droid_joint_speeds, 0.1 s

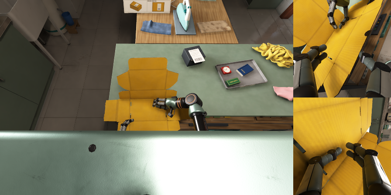R joints -8 0 86 50 -73 -88, 392 -61 871, 16 74 -65, 20 62 76, 10, tips 0 -9 143, 12 17 147, -12 18 147. L joints -47 -8 97 101 -36 -80, 252 70 885, 75 -54 -38, -64 -46 -61, 77, tips 0 48 145, 12 -46 147, -12 -47 147. Torso joints 890. Base. Head 0 66. Camera 105 2 1628, 41 0 -91, 0 -100 0

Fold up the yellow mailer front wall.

[0.00, 0.00, 0.00, 0.00, 0.00, 0.00, 0.73, 0.000, -0.023, 0.000, 0.000, 0.000, 0.000, 0.000, 0.000, 0.000, 0.00, 0.09, 0.49, -1.00, -0.18, 1.33, 0.49, 0.000, -0.075, 0.000, 0.000, 0.050, 0.000, 0.000, 0.063, 0.000, 0.000, 0.000, 0.000, 0.00, 0.00, 0.00]
